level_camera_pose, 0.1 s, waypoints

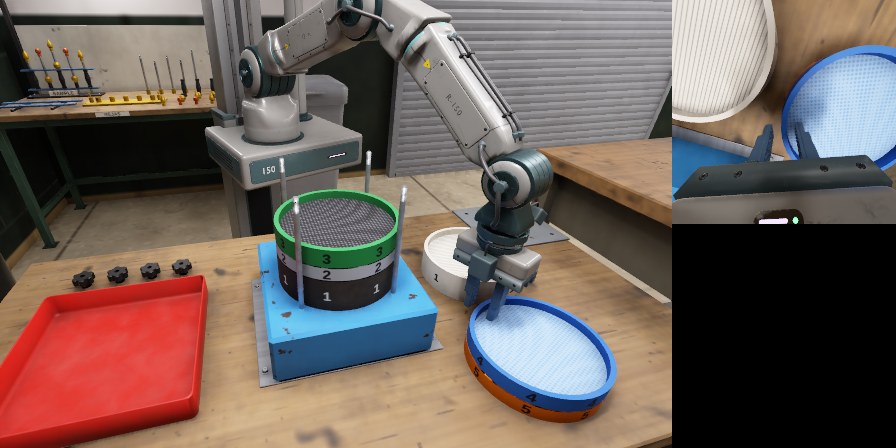R 242 410 448, -1 100 -1, 63 0 -77, 30. Base. Camera 461, 0 50 87, 100 -1 0
R560603362499600499563500423030 B500500500

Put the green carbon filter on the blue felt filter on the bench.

R560597362499600500563500423030
